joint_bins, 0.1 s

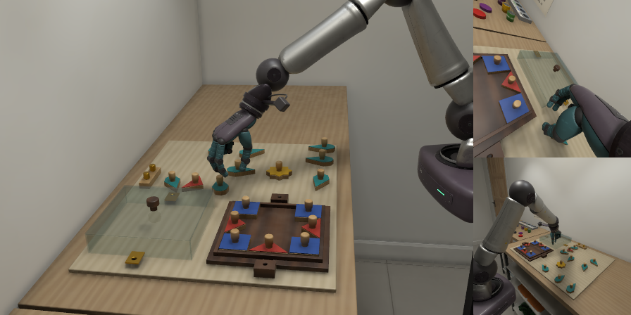R joints 31 33 32 94 -2 23 -25, 625 -6 105, 1 0 -100, 95 32 1, 32, tips 15 23 124, 24 70 125, 6 71 125, -10 40 66, -22 39 59. Torso joints 643. Base. Camera 684 1126 626, -6 -92 -40, -100 8 -4

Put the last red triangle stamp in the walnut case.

127 137 123 112 127 134 129 85 128 128 128 128 128 128 128 128 128 128 128 128 128 128 128 128 128 128 128
